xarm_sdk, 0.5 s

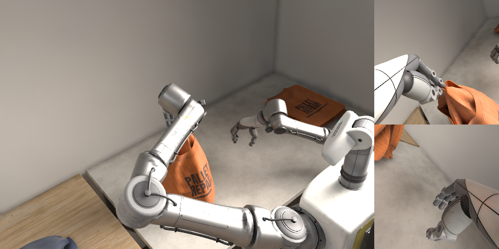R 648 -164 110, 12 7 -99, 85 50 14, 53, tips 13 16 134, 25 86 135, 6 86 135, -11 86 131. L 616 192 417, 12 -6 -99, -90 41 -13, 0, tips 19 -50 132, 29 -61 138, 5 -45 131, -11 -51 131. Base. Camera -292 746 1195, 67 -44 -60, -60 -80 -8
right.set_servo_cartesian([647.6, -164.4, 110.5, 172.1, -0.2, 120.6])
right.set_gripper_position(437)
right.move_thumb(12.9, 16.3, 134.3)
right.move_index(24.6, 85.5, 135.4)
right.move_middle(6.3, 86.2, 135.4)
right.move_ring(-11.4, 86.3, 131.2)
left.set_servo_cartesian([615.6, 191.7, 416.8, -172.3, -0.2, -114.4])
left.set_gripper_position(0)
left.move_thumb(18.6, -50.2, 132.4)
left.move_index(29.3, -60.8, 137.5)
left.move_middle(5.5, -44.5, 130.8)
left.move_ring(-11.3, -50.9, 131.3)
base.move(0.0, 0.0, 0.0)

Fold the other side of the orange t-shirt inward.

right.set_servo_cartesian([647.6, -164.4, 110.7, 172.1, -0.2, 120.6])
right.set_gripper_position(438)
right.move_thumb(12.7, 16.4, 134.4)
right.move_index(24.7, 86.0, 135.3)
right.move_middle(6.0, 86.8, 135.2)
right.move_ring(-11.3, 86.5, 131.4)
left.set_servo_cartesian([615.0, 191.2, 418.0, -172.3, -0.2, -114.4])
left.move_thumb(22.6, -82.9, 113.4)
left.move_index(17.9, -29.8, 123.1)
left.move_middle(5.2, -41.7, 129.1)
left.move_ring(-11.3, -51.1, 131.4)
base.move(0.0, -0.1, 0.0)
